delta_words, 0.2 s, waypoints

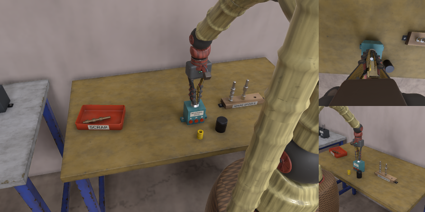R 145 667 821, 0 100 -1, 95 0 31, 9. Camera 1610, -1 65 76, 100 2 0

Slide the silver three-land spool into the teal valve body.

R left 2 down 2 tipaway 0 open 16
